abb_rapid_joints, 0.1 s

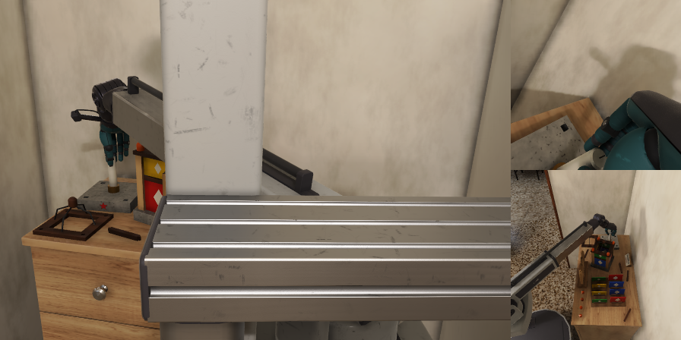R joints -35 96 304 -15 -62 24, 794 488 1075, 0 -1 -100, 97 23 0, 15, tips 16 31 122, 21 61 122, 4 61 123, -12 56 120, -28 57 107. Torso joints 693. Base. Camera -491 160 1492, 94 -6 -33, -5 -100 3
MoveAbsJ [-35.0,96.1,304.5,-15.0,-62.0,24.3], vmax, fine, tool0;
g_MoveTo 14.8;
Set_thumb [15.6,30.8,121.9];
Set_index [21.1,60.5,122.4];
Set_middle [4.4,60.6,123.2];
Set_ring [-12.3,55.6,119.5];
Set_little [-27.8,57.2,107.4];
Set_torso [693.2];
Set_base [0.0,0.0,0.0];

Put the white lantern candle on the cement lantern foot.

MoveAbsJ [-35.0,95.7,303.8,-15.1,-61.6,24.4], vmax, fine, tool0;
g_MoveTo 0.1;
Set_thumb [15.5,40.9,118.7];
Set_index [20.5,56.2,121.3];
Set_middle [4.7,53.6,120.3];
Set_ring [-12.3,55.5,119.5];
Set_little [-27.8,57.1,107.4];
Set_base [0.0,-0.1,0.0];
